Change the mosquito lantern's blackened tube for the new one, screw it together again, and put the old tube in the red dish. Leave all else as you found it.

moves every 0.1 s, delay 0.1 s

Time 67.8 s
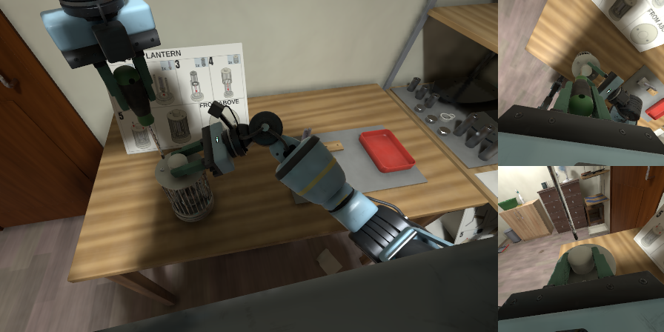C553 R459600325407531480479501598040e566606288 L454558324499600501584500555033e402509268 E488552

L495511499500532500500
L498504500500546500500e495509501
L499501500499552500500e497507501
L499501499499553501500
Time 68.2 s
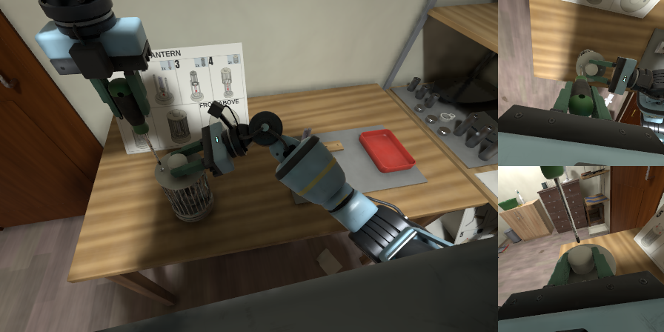C553 R459600325407531480479501598040e566606288 L453561324500600501600500495033e399513268 E488552

L499501500500553500500
L499501500500553500500
L499500500499554500500
L500500501499554500500e500505502
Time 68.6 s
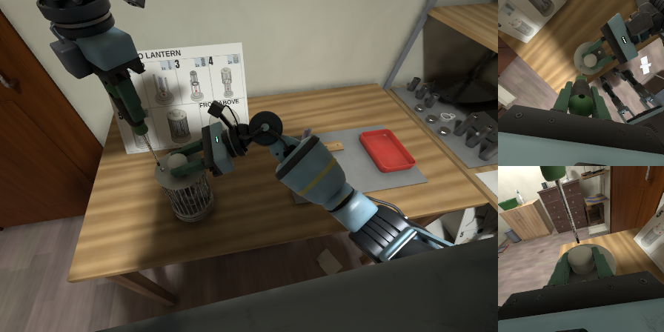C553 R459600325407531480479501598040e566606288 L452562324501600501564500423033e398518270 E488552

L500501501500553500500
L500501501500554500500
L500502500499554500500
L500500501499554500500
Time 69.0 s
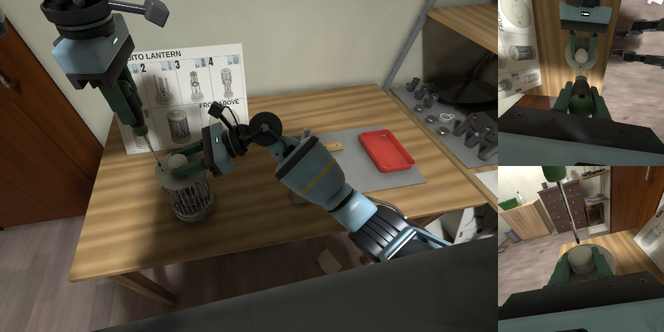C553 R459601325407531480479501598040e566606288 L452563324501600500487500401033e398521271 E488552

L500500501499553500500
L500500501500553500500e501504502
L500501501500554500500
L500500501499554500500
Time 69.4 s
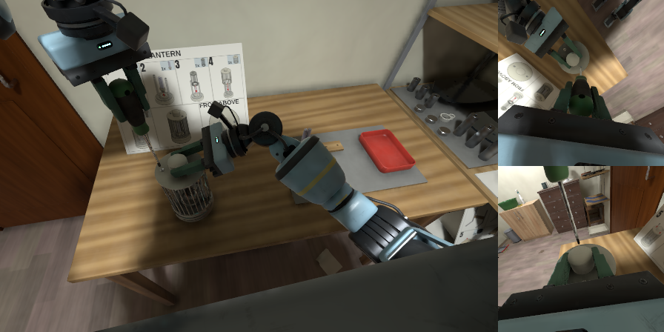C553 R459600325407531480479501598040e566606288 L452562325501600499418500442033e398524272 E488552

L501500501499551500500
L501501500500546500500
L501501500500531501500
L500500500500515500500
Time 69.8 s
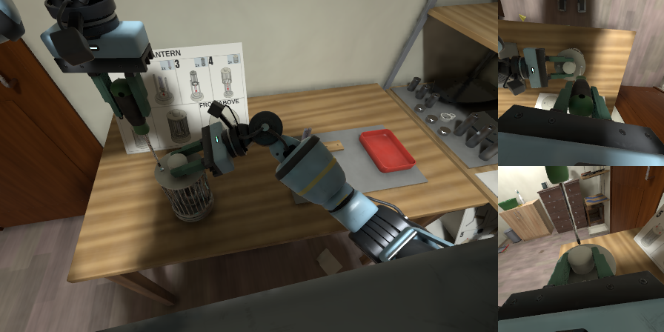C553 R459600325407531480479501598040e566606288 L452563325499600498400499504033e399526273 E488552

L500499500500506500500
hold
hold
hold
L501504500
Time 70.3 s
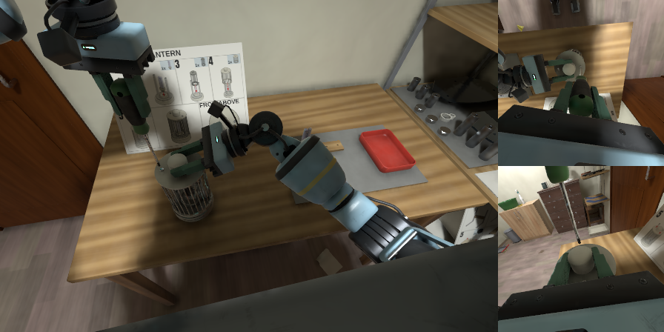C553 R459600325407531480479501598040e566606288 L452563325499600498400499509033e399526273 E488552

L501507500e499499499
L500507499500500499500e498500499
L500504499
L500505500
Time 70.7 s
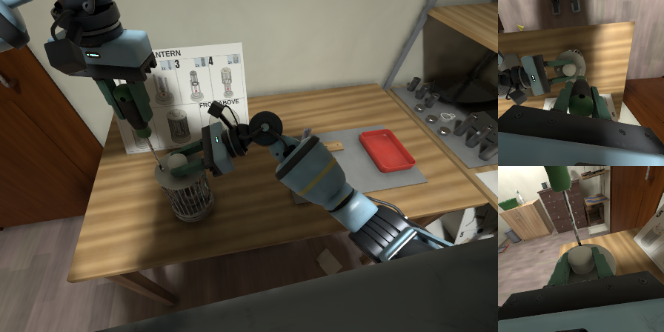C553 R459600325407531480479501598040e566606288 L452565325500600498400500509033e398527273 E488552

L500504500500496500500
L500503499500477500500
L500503499500457500500
L499502499500447499500
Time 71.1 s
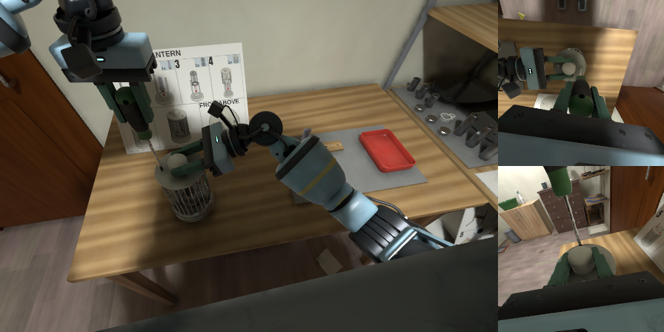C553 R459600325407531480479501598040e566606288 L452566325500600499403500475033e398526273 E488552

L499502499500445499500
L499502499499446499500e499494498
L500502499499446499500
L500502498500445499500
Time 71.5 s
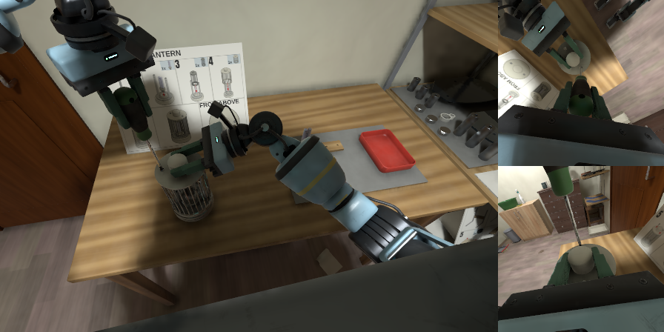C553 R459600325407531480479500598040e566606288 L452566325501600500453500412033e397524272 E488552

L501502498500445499500
L501502498499445499500e499492497
L501502498499446499500
L501502498499446499500
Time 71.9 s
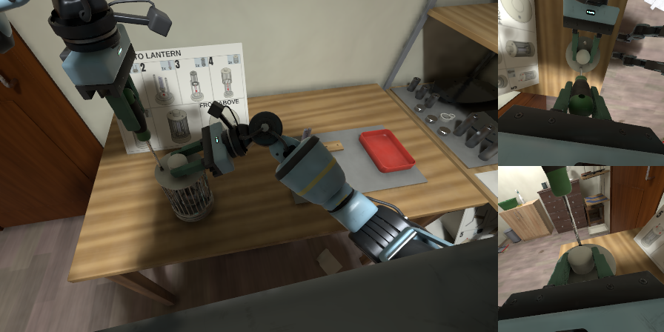C553 R459600325407531480479500598040e566606288 L452566324501600501535501406033e397521270 E488552

L501502498499446499500
L502502499499445499500
L502502499499445499500e503492499
L502502499499446499500
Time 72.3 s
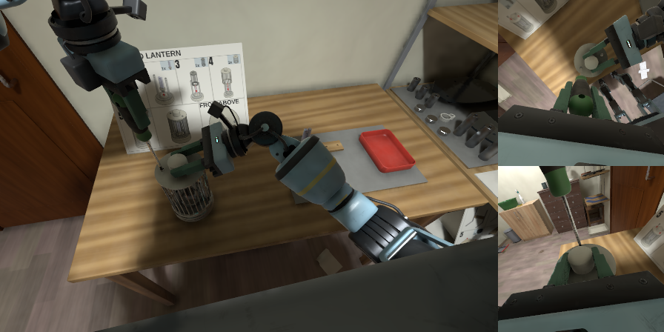C553 R459600325407531480479500598040e566606288 L452566324500600502593501463033e397518269 E488552

L502502499500446499500
L502502499500445499500
L502502500499445499500e505490499
L502502500499446499500
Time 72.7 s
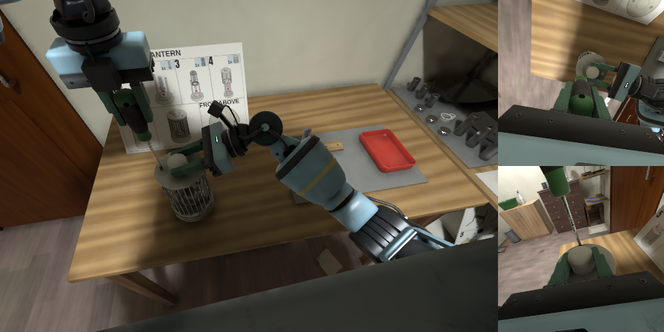C553 R459600325407531480479500598040e566606288 L453566324499600502590500544033e399514269 E488552

L502502500500446499500
L501502500500446499500
L501502501500445499500
L500502501499445499500e505492499
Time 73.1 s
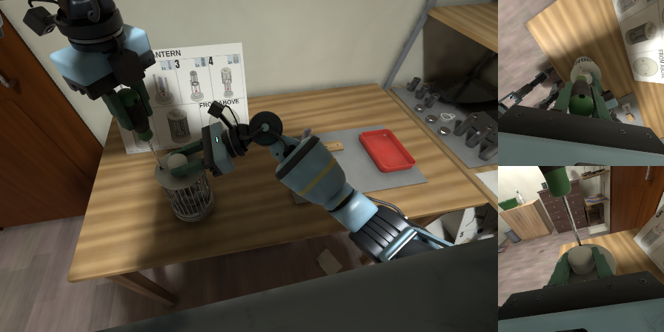C553 R459600325407531480479500598040e566606288 L453566324498600501528499596033e401510268 E488552

L500503501499449499500
L500503500500469500500
L500503500500490500500
L500503500
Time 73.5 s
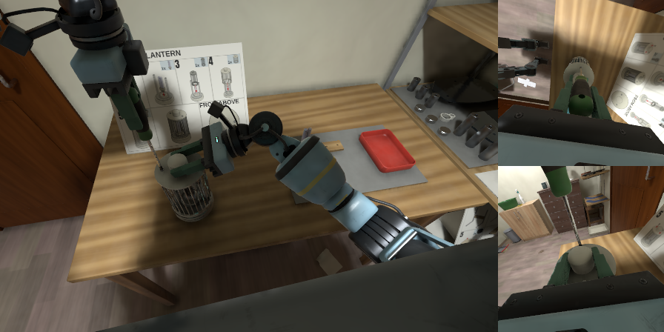C553 R459600325407531480479500598040e566606288 L453566325498600500480499598033e402508268 E488552

hold
L500502500
L500497500499507500500
L500493499499516500500
L501493499500532500500
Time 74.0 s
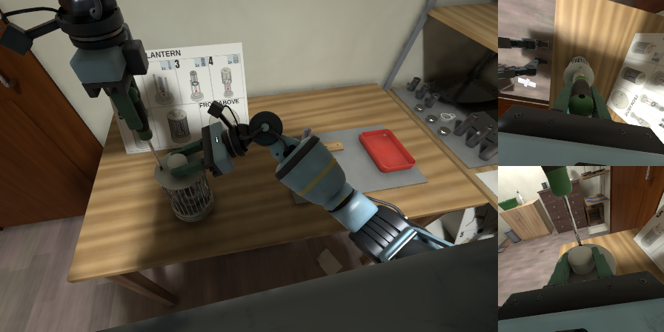C553 R459600325407531480479500598040e566606288 L453565324498600500487500599033e402508268 E488552

L501497499500547499500
L500500499500553500500e495508501
L499500500500554500500
L500500500500554500500
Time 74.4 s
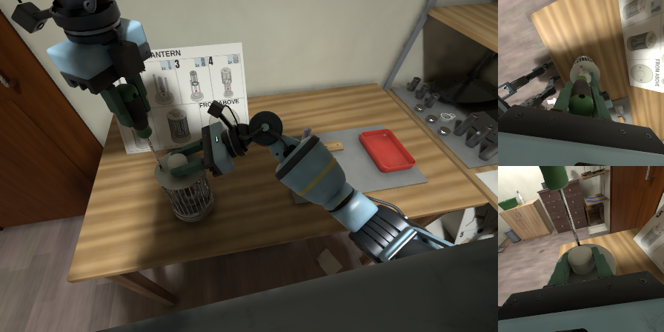C553 R459600325407531480479500598040e566606288 L453564324499600501554500584032e400511268 E488552

L500501499500555500500
L499500499500554500500e497506501
L499500499500554500500
L499499500500555500500
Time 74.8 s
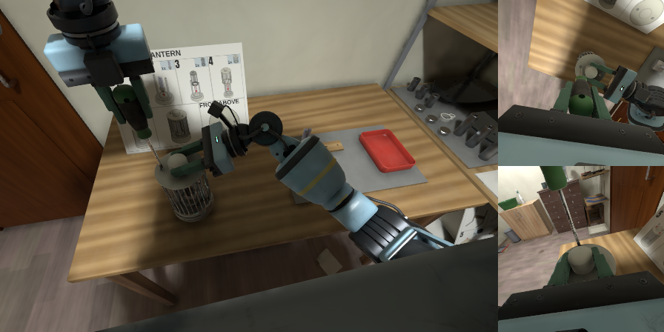C553 R459600325407531480479500598040e566606288 L453564324500600502599500516032e398515269 E488552

L499500500499554501500
L499500500500554500500
L500501500500554500500
L499500500500554500500e500505502
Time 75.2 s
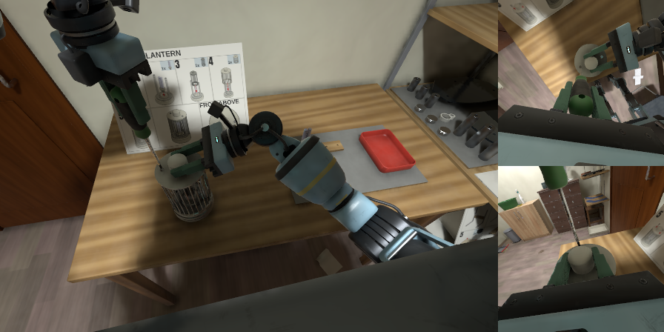C553 R459600325407531480479500598040e566606288 L452564324501600502578500438032e397520270 E488552

L499500501499555500500
L500499501499554500500
L500500501500554500500
L500500501500554500500
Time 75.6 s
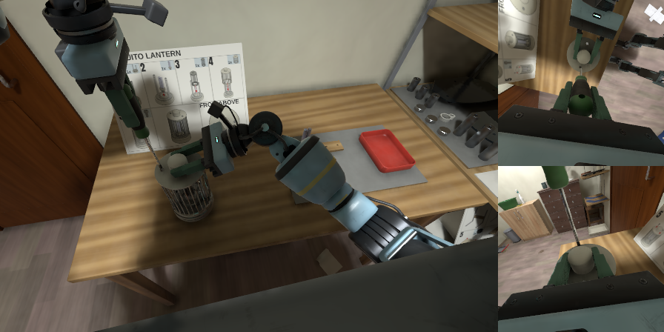C553 R459600325407531480479500598040e566606288 L452564324502600500506500400032e397523271 E488552

L500501501500554500500e502505503
L500500501500554501500
L500500501500554501500
L501500501499554500500
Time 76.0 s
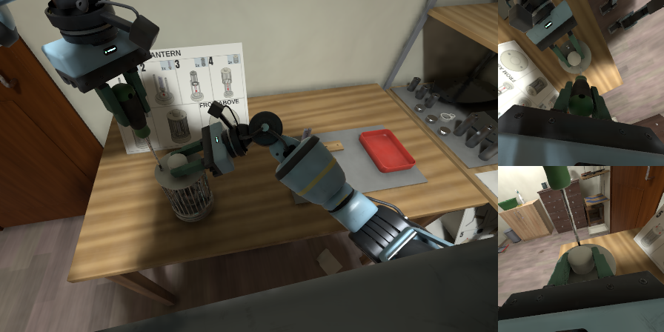C553 R459600325407531480479500598040e566606288 L452564325501600499430500428032e398525272 E488552

L501501500499551500500
L501504500500532500500e500501500
L500507500500507500500
L499505500500478500500
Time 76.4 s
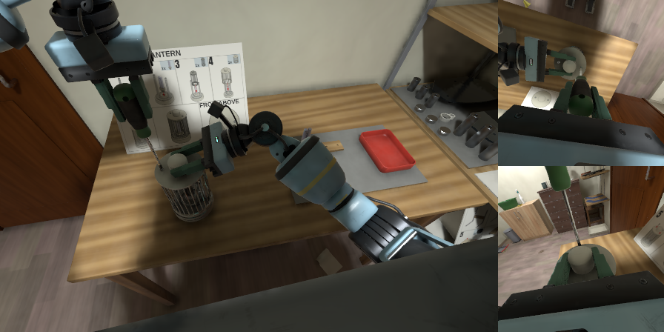C553 R459600325407531480479500598040e566606288 L452566325500600498402500479033e398527273 E488552

L499503499500456500500
L500502498500447500500
L500502498500445500500
L500502499500445499500e498493497
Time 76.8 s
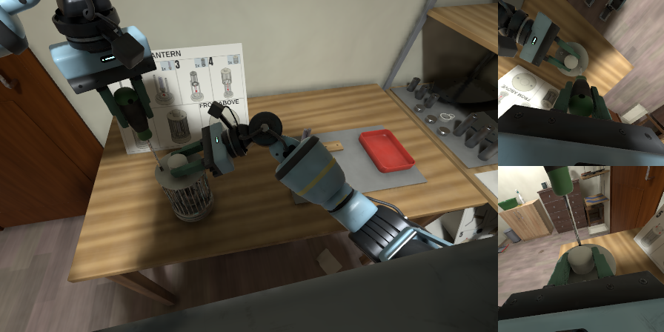C553 R459601325407531480479500598040e566606288 L452566325501600500435500424033e397526272 E488552

L500502499500445499500
L500502498500445499500
L501502498500445499500
L501502499499445499500
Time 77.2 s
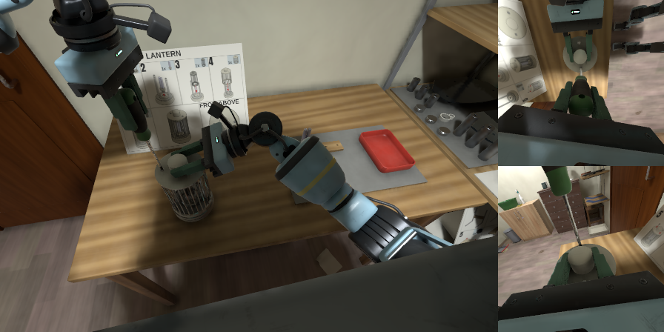C553 R459600325407531480479500598040e566606288 L452566324501600501512501401033e397523271 E488552

L501502499499445499500e500492498
L502502499500445499500
L502502498500445499500
L502502499500445499500
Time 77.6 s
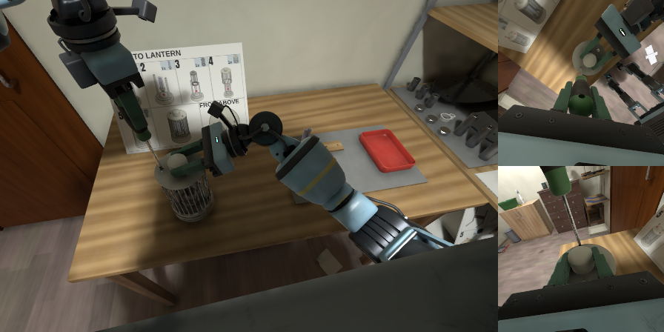C553 R459600325407531480479500598040e566606288 L452566324500600502582501442033e397519270 E488552

L502502500499445499500
L502502500499446499500e504491499
L502502500500445499500
L502502500500445499500
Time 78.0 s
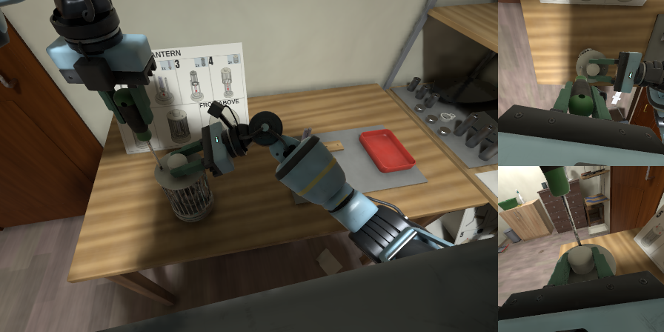C553 R459600325407531480479500598040e566606288 L453565324499600502598501521033e399515269 E488552

L501502500500445499500
L501502500500445499500
L501503501500445499500e504490498
L501503501500445499500
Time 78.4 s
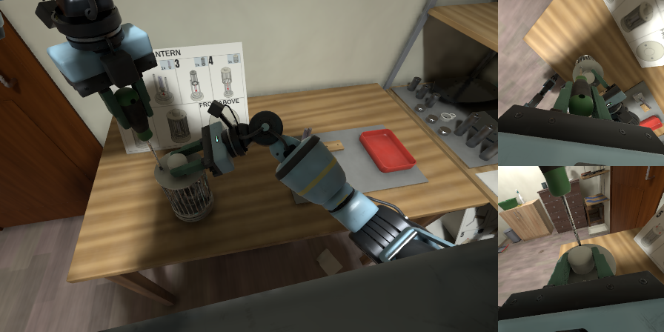C553 R459600325407531480479500598040e566606288 L453565324498600501550500587033e400511269 E488552

L500503501500448499500
L500503500500468500500
hold
L500503500
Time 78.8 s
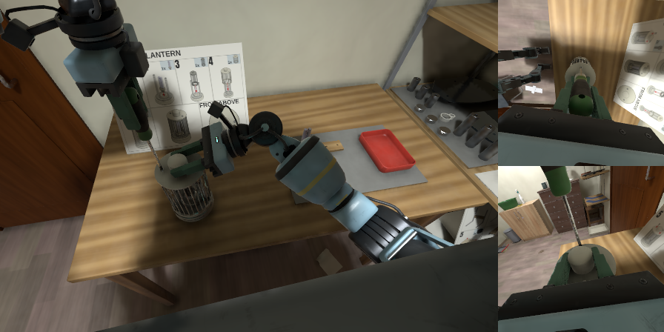C553 R459600325407531480479500598040e566606288 L453566325498600500493499600033e401509268 E488552

L500503500499499499500
hold
hold
L500497500500507500500
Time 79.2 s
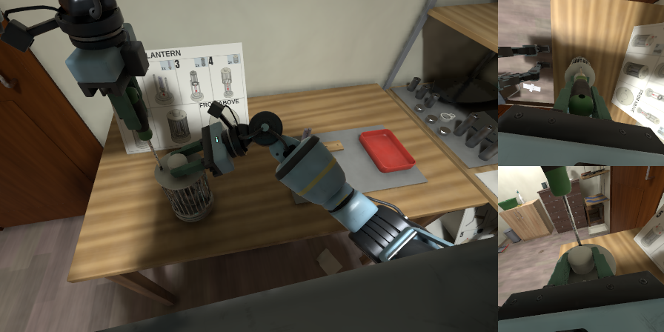C553 R459600325407531480479500598040e566606288 L453565325498600500492500600033e401509268 E488552

L500493500500516500500
L500493499499532500500
L500497499499547500500
L500500500500553500500
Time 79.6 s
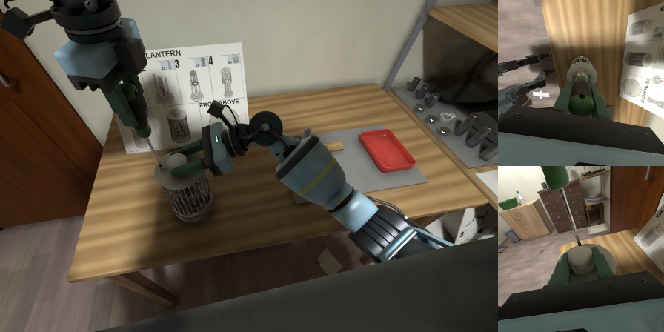C553 R459600325407531480479500598040e566606288 L453563324498600500529500596032e400511269 E488552

L500500499500554500500e495507500
L500500499500554500500
L500500499500554500500
L499501499499554500500
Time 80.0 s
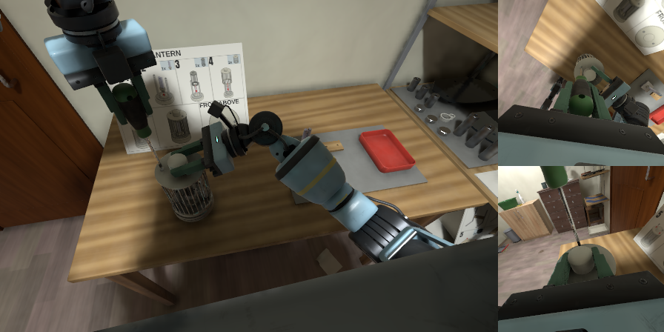C553 R459600325407531480479500598040e566606288 L453564324499600502590500544032e398515269 E488552

L499500500499554500500
L499500500500554500500e499506502
L500500500500554500500
L500499500500554500500
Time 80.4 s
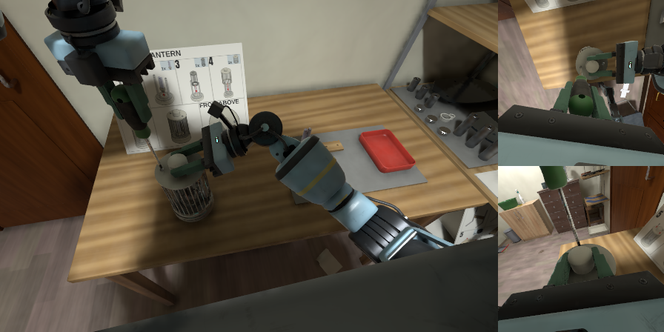C553 R459600325407531480479500598040e566606288 L453564324500600501593500463032e397519270 E488552

L499500500500554500500
L499501501499555500500
L500500501499554500500e501504502
L500500501500554500500
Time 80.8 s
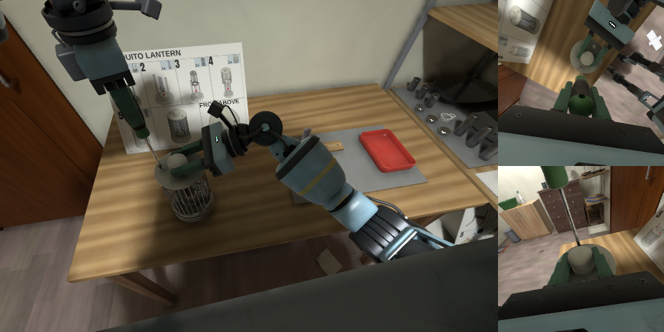C553 R459600325407531480479500598040e566606288 L452564324502600500535500406032e397522271 E488552

L500500500500555500500
L499500500499554500500
L500500501500554500500
L501500501500554500500
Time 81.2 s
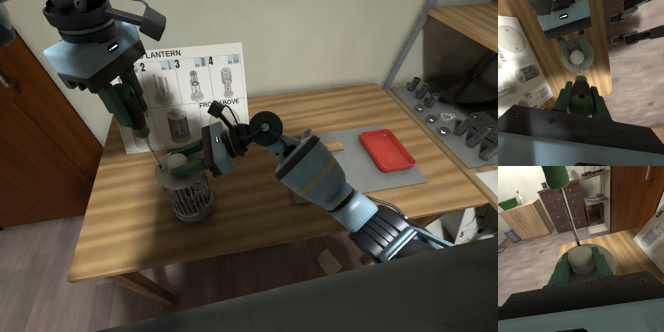C553 R459600325407531480479500598040e566606288 L452564324502600499454500411032e397525272 E488552

L501500501500555501500e504501503
L500500501500554501500
L500500501500551500500
L501505500499531500500
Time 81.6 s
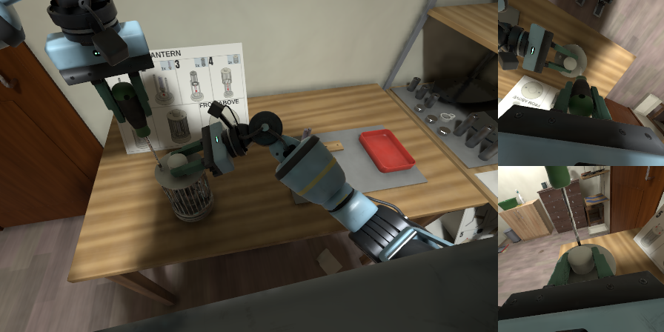C553 R459600325407531480479500598040e566606288 L452564325500600499404500474032e398527273 E488552

L500508500500507500500
L500506500500479500500
L499502499500456500500
L500502499500446500500
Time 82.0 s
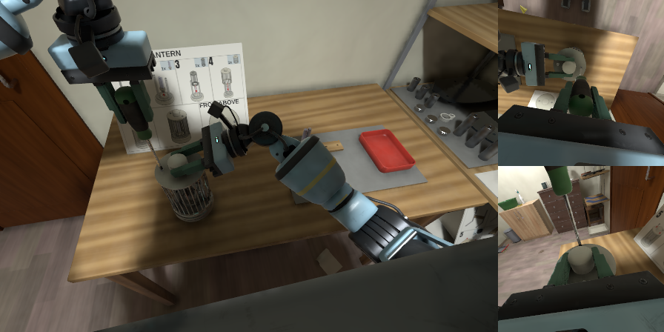C553 R459600325407531480479500598040e566606288 L452566325500600499405500469033e398528273 E488552

L499502499500444499500e497495497
L499502499500445499500
L500502498500445499500
L501502498500445500500
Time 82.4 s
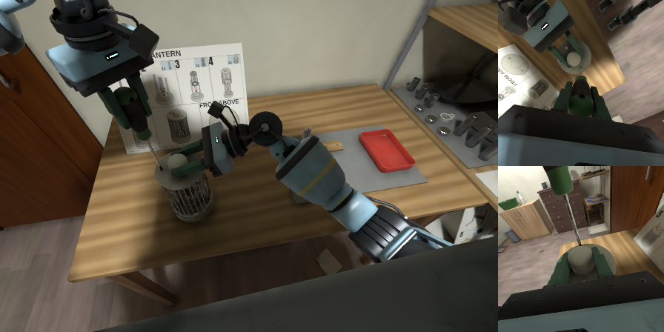C553 R459600325407531480479500598040e566606288 L452566325501600500460500409033e397526272 E488552

L501502498499445499500e498494497
L501502499499445499500
L501502499499445499500
L501502498500445499500e499492497
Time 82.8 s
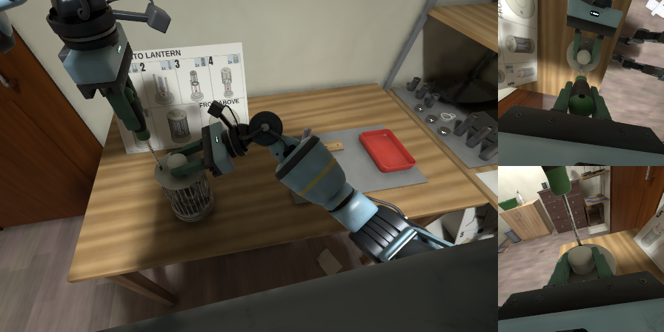C553 R459600325407531480479500598040e566606288 L452565324501600501540501409033e397523271 E488552

L501502498500445499500
L502502499499445499500
L502502499499445499500
L502502499500445499500
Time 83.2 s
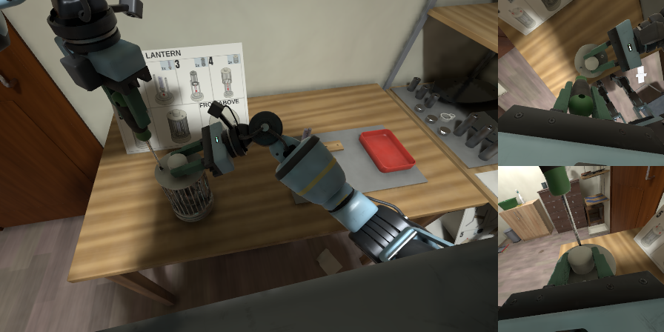C553 R459600325407531480479500598040e566606288 L452566324500600502595501469033e397519270 E488552

L502502500500445499500e504490499
L502502500499445499500
L502502500500446499500
L501502500500446499500
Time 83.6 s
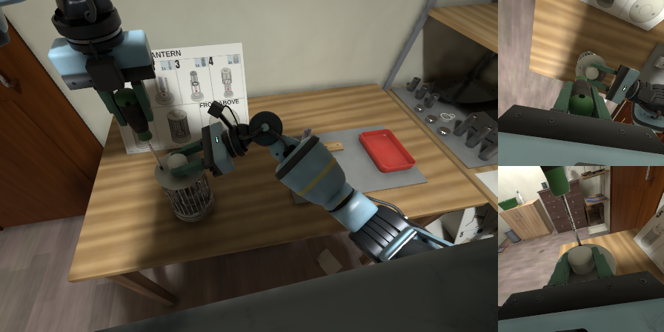C553 R459600325407531480479500598040e566606288 L453566324498600502587501550033e399515270 E488552

L501502501500445499500
L501503501500445499500e504492499
L500503501500449499500
L500503500500468499500
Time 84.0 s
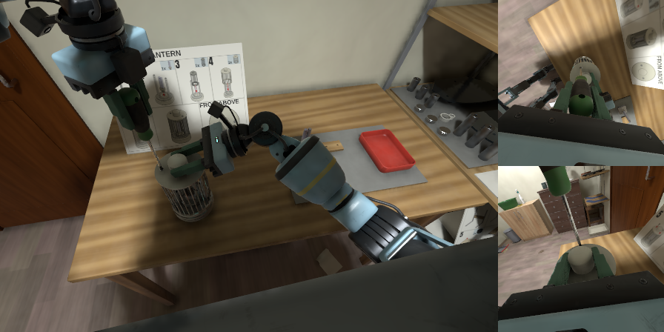C553 R459600325407531480479500598040e566606288 L453566325498600501522500597033e401512269 E488552

hold
hold
hold
L500497500499507499500
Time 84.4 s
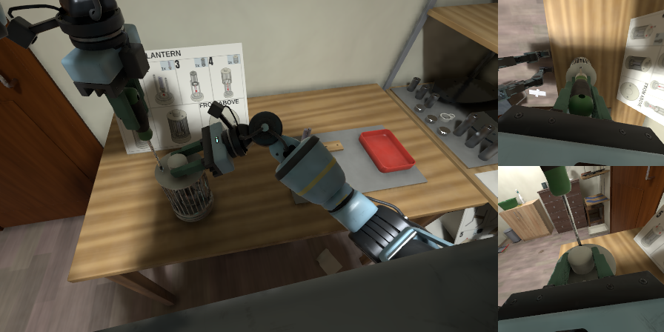C553 R459600325407531480479500598040e566606288 L453566325498600501504500600032e401512269 E488552

L500493500499516499500
L500493500500532500500
L500497499500547500500
L500500499500553500500
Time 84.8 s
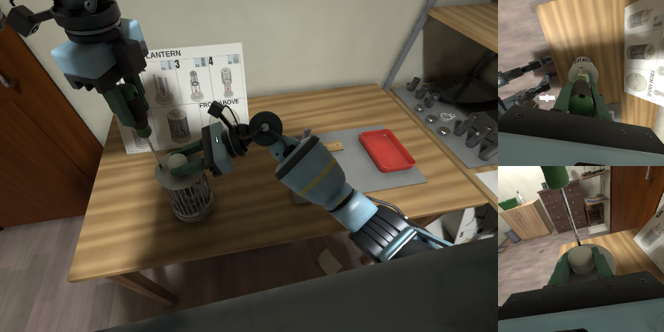C553 R459600325407531480479500598040e566606288 L453564324498600501540500592032e400513269 E488552

L500500499500554500500e496506500
L500500499500554500500
L500500499499554500500
L499500500499554500500
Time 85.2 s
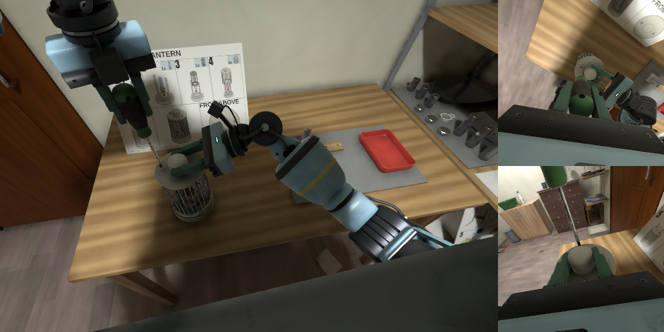C553 R459600325407531480479500598040e566606288 L453564324500600502595500533032e398517270 E488552

L499500500500554500500
L499500500500555500500
L499500500500555500500e499506502
L500500500500554500500
